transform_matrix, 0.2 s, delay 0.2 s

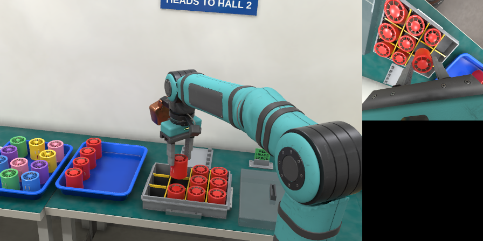R 559 111 126, 1 0 -100, -44 90 0, 49. Camera -534 341 806, 87 -18 -45, -18 -98 4
matrix: -0.896 -0.444 0.008 0.559 -0.444 0.896 0.004 0.111 -0.009 0.000 -1.000 0.126; gripper: 0.049

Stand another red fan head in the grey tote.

matrix: -0.896 -0.445 0.007 0.557 -0.445 0.896 0.001 0.109 -0.007 -0.002 -1.000 0.123; gripper: 0.043
